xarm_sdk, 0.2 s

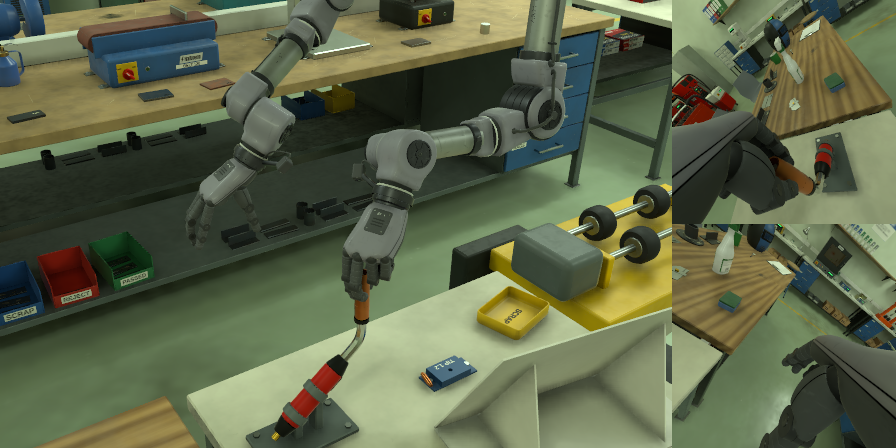R 617 85 984, 0 0 -100, 100 0 0, 96, tips 15 -12 123, 26 105 124, 5 106 125, -16 106 122, -40 102 103. L 506 401 1017, 0 0 -100, -87 -50 0, 15, tips 14 -31 124, 22 -62 127, 5 -60 125, -12 -41 57, -27 -38 53. Camera 1009 1249 1685, -41 -77 -49, -88 47 0
right.set_servo_cartesian([616.8, 85.1, 983.6, 180.0, 0.0, 90.0])
right.set_gripper_position(850)
right.move_thumb(15.0, -12.0, 123.1)
right.move_index(25.9, 105.4, 124.4)
right.move_middle(5.0, 106.3, 125.3)
right.move_ring(-16.1, 106.2, 121.7)
right.move_little(-39.7, 102.0, 103.2)
left.set_servo_cartesian([506.2, 400.7, 1017.2, -180.0, 0.2, -60.0])
left.set_gripper_position(130)
left.move_thumb(14.4, -31.2, 124.1)
left.move_index(21.7, -62.0, 126.6)
left.move_middle(5.0, -59.8, 125.2)
left.move_ring(-11.5, -40.7, 57.5)
left.move_little(-27.3, -38.0, 53.3)

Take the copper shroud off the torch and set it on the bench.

right.set_servo_cartesian([616.6, 85.3, 983.7, 180.0, 0.0, 89.9])
left.set_servo_cartesian([506.5, 400.3, 1024.8, -180.0, 0.3, -60.0])
left.set_gripper_position(0)
left.move_thumb(21.4, -72.2, 102.1)
left.move_index(19.8, -34.7, 114.2)
left.move_middle(5.0, -40.1, 114.3)
left.move_ring(-11.5, -41.5, 56.3)
left.move_little(-27.2, -38.7, 51.7)
